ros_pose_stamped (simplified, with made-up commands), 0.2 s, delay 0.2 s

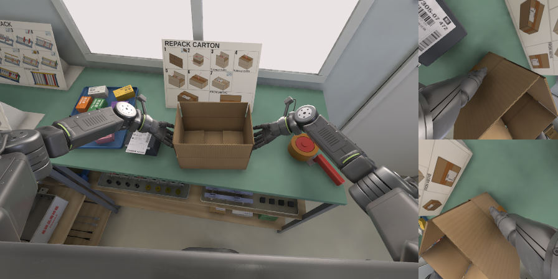R 552 -115 974, -2 100 -2, 12 -2 -99, 23, tips 47 87 63, 22 118 85, 4 128 86, -15 118 85, -34 104 71. L 547 123 974, 3 -100 -2, -11 -3 99, 26, tips 46 -87 63, 23 -121 80, 4 -131 82, -15 -123 79, -33 -103 71. Base. Head 3 57. Camera 125 3 1575, 54 2 -84, 4 -100 0
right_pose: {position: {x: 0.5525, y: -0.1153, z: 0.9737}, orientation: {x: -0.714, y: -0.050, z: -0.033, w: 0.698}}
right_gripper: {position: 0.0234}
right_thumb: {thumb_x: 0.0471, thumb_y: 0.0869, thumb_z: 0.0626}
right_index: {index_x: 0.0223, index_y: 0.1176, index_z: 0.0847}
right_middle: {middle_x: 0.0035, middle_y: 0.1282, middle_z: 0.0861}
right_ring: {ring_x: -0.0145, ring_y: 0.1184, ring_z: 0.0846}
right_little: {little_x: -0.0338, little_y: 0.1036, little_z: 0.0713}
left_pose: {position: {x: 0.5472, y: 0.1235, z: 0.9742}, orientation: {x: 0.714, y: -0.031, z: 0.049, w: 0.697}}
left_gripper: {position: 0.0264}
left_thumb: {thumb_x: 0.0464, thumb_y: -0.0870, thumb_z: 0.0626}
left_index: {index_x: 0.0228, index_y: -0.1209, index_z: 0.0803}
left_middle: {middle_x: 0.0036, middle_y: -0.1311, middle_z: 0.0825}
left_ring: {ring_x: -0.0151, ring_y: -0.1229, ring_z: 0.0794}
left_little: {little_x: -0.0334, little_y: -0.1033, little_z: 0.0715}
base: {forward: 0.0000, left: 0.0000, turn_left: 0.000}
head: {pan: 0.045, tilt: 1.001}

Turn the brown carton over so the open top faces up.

right_pose: {position: {x: 0.5534, y: -0.1254, z: 0.9653}, orientation: {x: -0.705, y: -0.042, z: -0.021, w: 0.707}}
right_gripper: {position: 0.0205}
right_thumb: {thumb_x: 0.0470, thumb_y: 0.0870, thumb_z: 0.0626}
right_index: {index_x: 0.0223, index_y: 0.1195, index_z: 0.0828}
right_middle: {middle_x: 0.0040, middle_y: 0.1204, middle_z: 0.0938}
right_ring: {ring_x: -0.0148, ring_y: 0.1202, ring_z: 0.0834}
right_little: {little_x: -0.0338, little_y: 0.1036, little_z: 0.0714}
left_pose: {position: {x: 0.5484, y: 0.1329, z: 0.9656}, orientation: {x: 0.702, y: -0.022, z: 0.041, w: 0.710}}
left_gripper: {position: 0.0195}
left_thumb: {thumb_x: 0.0463, thumb_y: -0.0873, thumb_z: 0.0628}
left_index: {index_x: 0.0228, index_y: -0.1207, index_z: 0.0815}
left_middle: {middle_x: 0.0038, middle_y: -0.1170, middle_z: 0.0967}
left_ring: {ring_x: -0.0151, ring_y: -0.1210, ring_z: 0.0818}
left_little: {little_x: -0.0337, little_y: -0.1027, little_z: 0.0719}
base: {forward: 0.0000, left: 0.0001, turn_left: 0.000}
head: {pan: 0.043, tilt: 1.001}
